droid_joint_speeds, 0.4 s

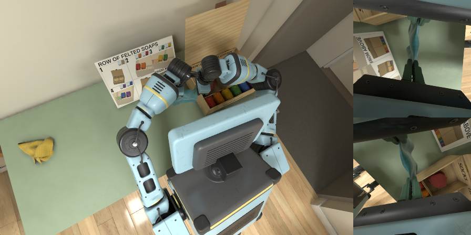R joints 142 35 -79 100 110 -104 2, 479 -144 1075, 4 6 -100, 92 -39 1, 4. L joints 151 1 -96 67 -60 93 128, 515 -54 1077, 0 -7 -100, -88 47 -3, 4. Torso joints 342. Base. Camera 224 201 1868, 22 -23 -95, -49 -87 10

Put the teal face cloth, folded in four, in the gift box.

[0.08, 0.22, -0.13, -0.04, -0.01, 0.01, -0.75, 0.96, 0.05, -0.25, -0.04, -0.19, 0.03, -0.08, 0.50, 0.96, 0.001, 0.000, 0.000, 0.000]
